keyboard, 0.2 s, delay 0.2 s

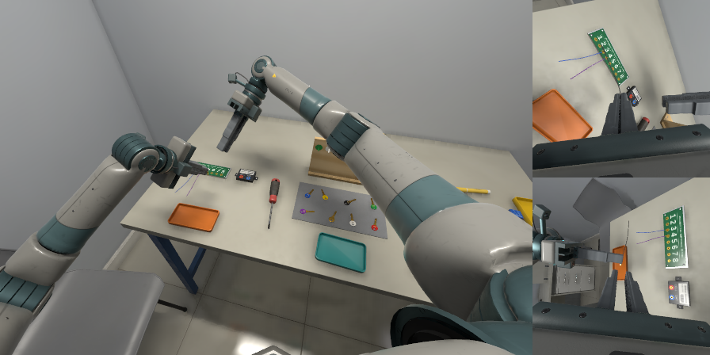R -134 455 571, -52 70 -49, 31 69 65, 16. L -202 512 526, 28 76 59, 51 -64 58, 1. Camera 1441, 0 72 69, 100 0 0

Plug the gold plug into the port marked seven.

R> a6 f7 s5 L> x1
